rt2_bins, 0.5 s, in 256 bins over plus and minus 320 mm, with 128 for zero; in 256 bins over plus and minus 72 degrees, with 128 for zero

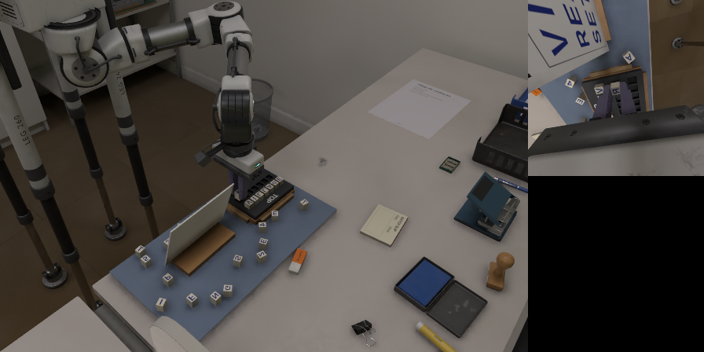R 685 28 817, 0 0 -100, -100 10 0, 15. Camera 1153 -535 1494, -44 62 -65, 81 58 1

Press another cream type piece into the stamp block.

0 128 128 123 128 128 128 255
